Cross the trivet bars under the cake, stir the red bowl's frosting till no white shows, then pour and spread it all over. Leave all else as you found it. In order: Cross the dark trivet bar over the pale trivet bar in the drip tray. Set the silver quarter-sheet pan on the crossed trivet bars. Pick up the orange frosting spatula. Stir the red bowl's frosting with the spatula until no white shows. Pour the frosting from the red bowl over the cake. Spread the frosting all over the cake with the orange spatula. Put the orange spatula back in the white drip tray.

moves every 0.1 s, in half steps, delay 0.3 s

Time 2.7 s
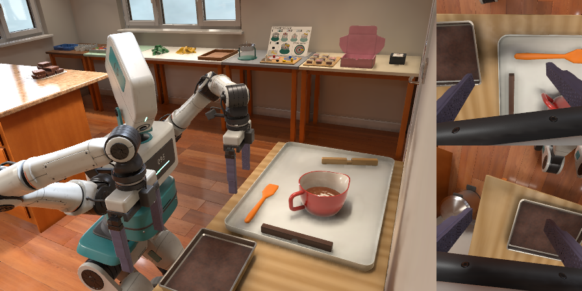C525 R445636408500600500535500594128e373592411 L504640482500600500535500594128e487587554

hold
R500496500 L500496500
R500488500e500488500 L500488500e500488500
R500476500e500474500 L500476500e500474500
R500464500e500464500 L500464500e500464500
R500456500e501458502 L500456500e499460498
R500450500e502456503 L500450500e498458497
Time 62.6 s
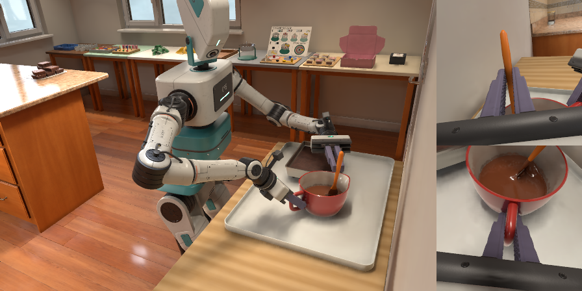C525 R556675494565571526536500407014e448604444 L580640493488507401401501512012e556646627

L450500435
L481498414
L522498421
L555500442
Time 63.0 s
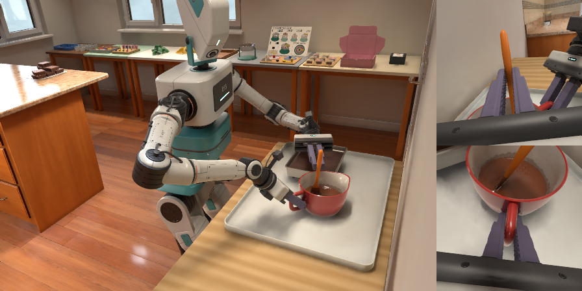C525 R556675494565571526536500407014e448604444 L565640489488507401401500512012e555647628

L574500485
L574500528
L553500565
L522500587
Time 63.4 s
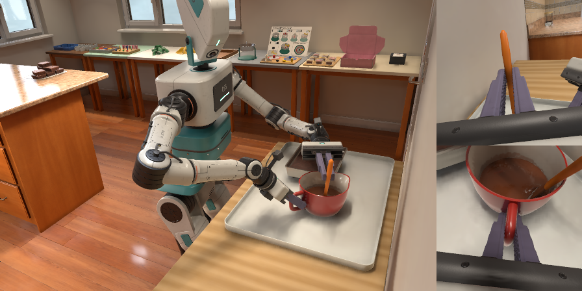C525 R556675494565571526536500407014e448604444 L575640477487507401401500513012e553644612

L479500581
L446500560
L426500515
L425500473
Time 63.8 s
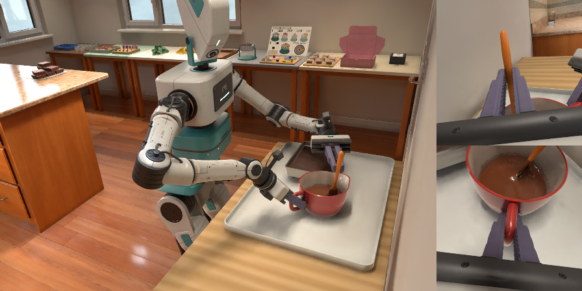C525 R556675494565571526536500407014e448604444 L580640493488507401401500512012e555647627

L450500435
L481498414
L521500419
L555502442
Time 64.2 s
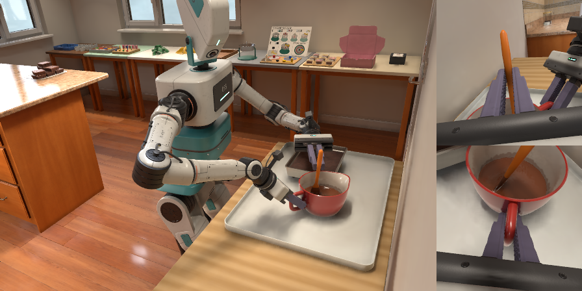C525 R556675494565571526536500407014e448604444 L566640489488507401401500512012e555647628

L575500486
L574500528
L553500565
L522500587
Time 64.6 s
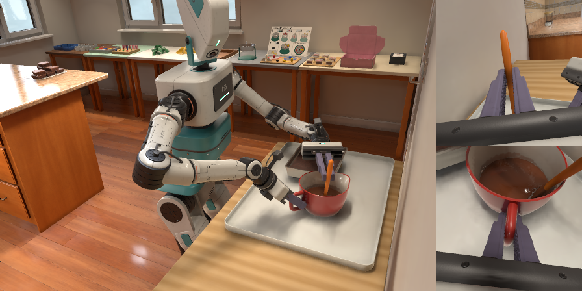C525 R556675494565571526536500407014e448604444 L575640477487507401401500513012e553644612

L479500581
L445500558
L426500515
L426500475
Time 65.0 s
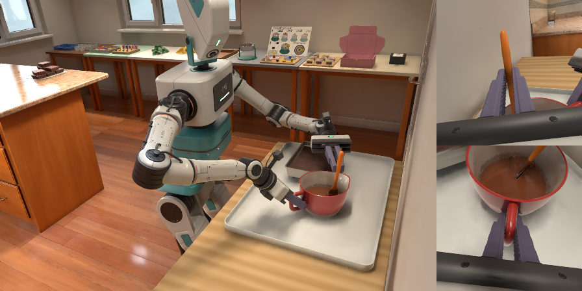C525 R556675494565571526536500407014e448604444 L580640493488507401401500512012e555647627

L448500436
L481498414
L522498418
L555500442
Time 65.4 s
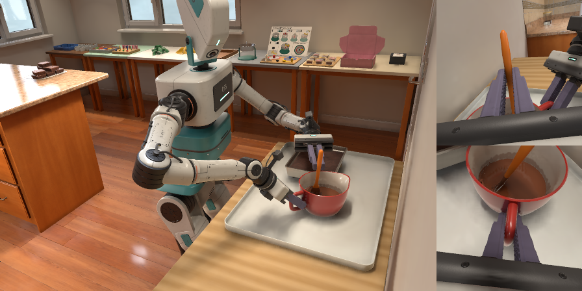C525 R556675494565571526536500407014e448604444 L565640489488507401401500512012e554648628

L574500485
L574500528
L549500563
L515500584
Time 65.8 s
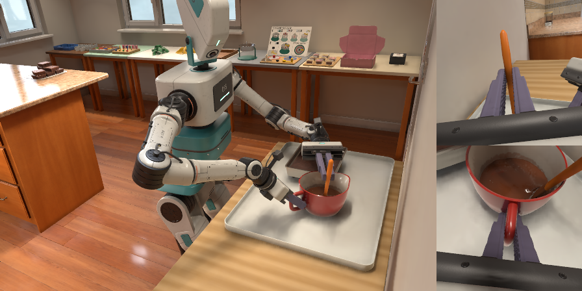C525 R556675494565571526536500407014e448604444 L577640478487507401401500513012e553644612

L477500573
L453500548
L464500522
L487500506
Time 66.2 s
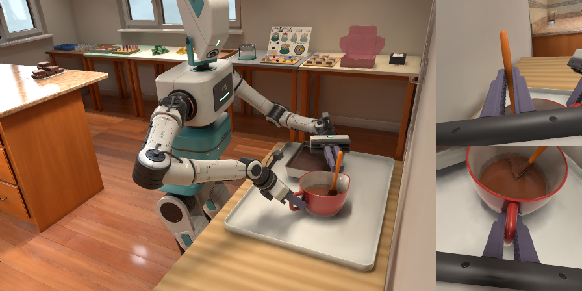C525 R556675494565571526536500407014e448604444 L577640493488507401401501512012e555647626

hold
hold
hold
hold
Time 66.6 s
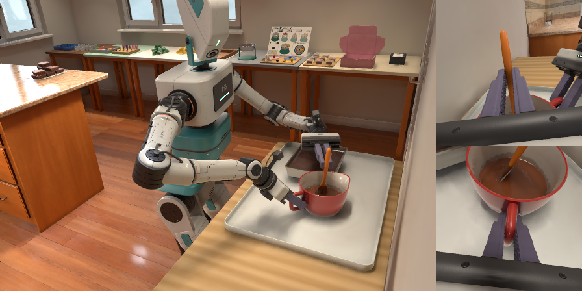C525 R556675494565571526536500407014e448604444 L574640495488507401401500513012e554648630

hold
hold
hold
hold
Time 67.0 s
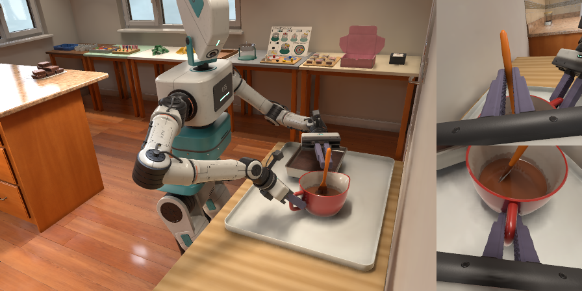C525 R556675494565571526536500407014e448604444 L574640495488507401401500513012e555648630

hold
hold
hold
hold
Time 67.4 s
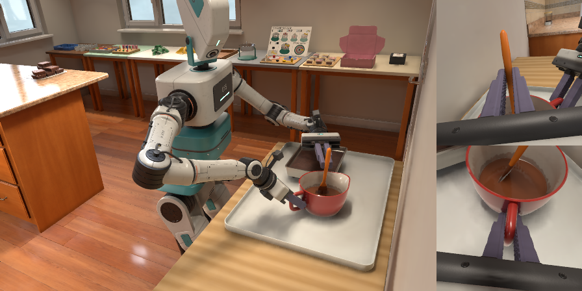C525 R556675494565571526536500407014e448604444 L574640495488507401401500513012e555648630

hold
L470500491503500501500
L445500474506500501500e507492496
L452500446
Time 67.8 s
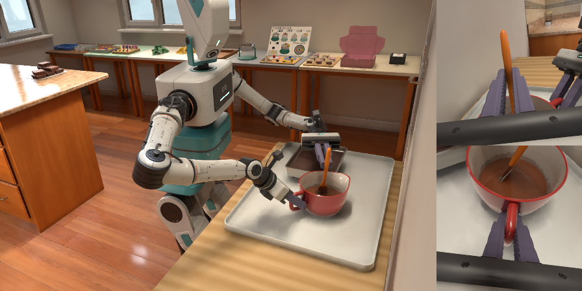C525 R556675494565571526536500407014e448604444 L574640495488507401401500513012e555648630

L477500422
L517500424
L553500443
L574500485
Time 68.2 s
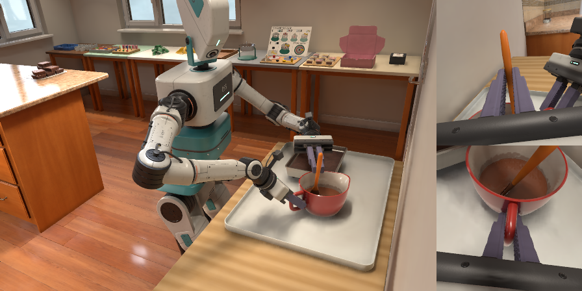C525 R556675494565571526536500407014e448604444 L565640484487509401401500513012e555646622

L574500528
L553500568
L522500587
L479500581
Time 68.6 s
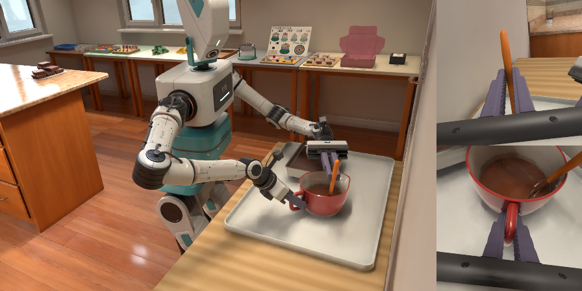C525 R556675494565571526536500407014e448604444 L579640479487509401401499513012e555643613

L445498558
L426500515
L425500473
L450500435
